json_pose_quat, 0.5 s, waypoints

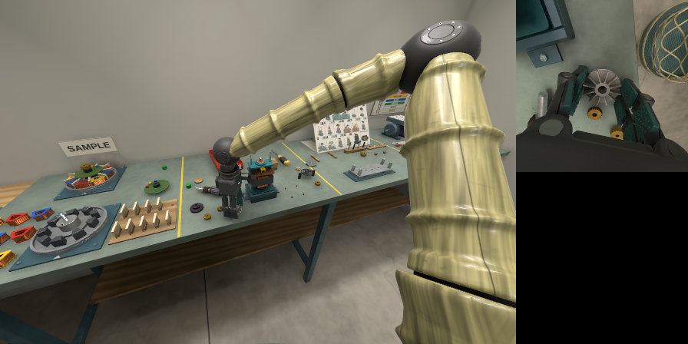R 609 -61 19, 0 0 -100, -89 45 0, 53. Base. Head -15 33. Camera 136 -24 479, 81 -22 -54, -27 -96 0
{"arm": {"position": [0.609, -0.061, 0.019], "rotation": [0.001, 0.525, -0.851, 0.001], "gripper": 0.053}, "base": [0.000, 0.000, 0.000], "head": [-0.270, 0.575]}

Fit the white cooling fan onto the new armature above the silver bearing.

{"arm": {"position": [0.610, -0.063, 0.069], "rotation": [0.001, 0.550, -0.835, 0.000], "gripper": 0.047}, "head": [-0.272, 0.575]}
